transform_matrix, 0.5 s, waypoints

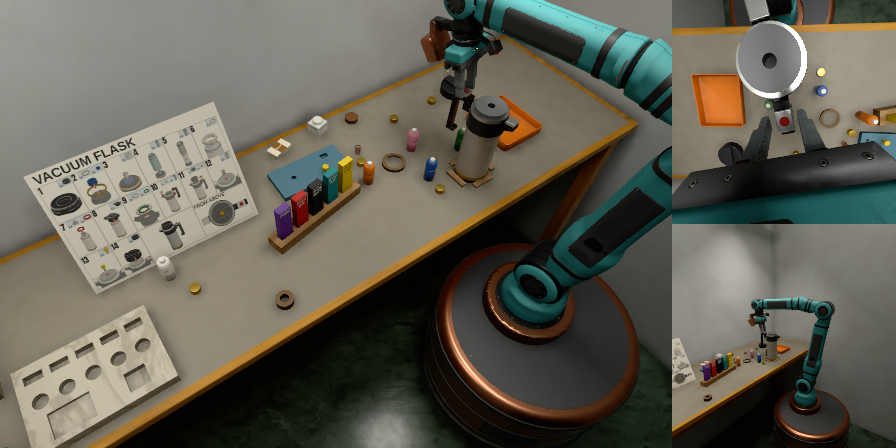R 438 100 241, -19 -7 -98, -33 94 0, 37. Camera -294 839 1017, 53 -28 -80, -46 -89 1
matrix: -0.923 -0.333 -0.194 0.438 -0.325 0.943 -0.074 0.100 0.208 -0.005 -0.978 0.241; gripper: 0.037

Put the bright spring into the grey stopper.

matrix: -0.914 -0.358 -0.192 0.441 -0.350 0.934 -0.079 0.098 0.208 -0.005 -0.978 0.257
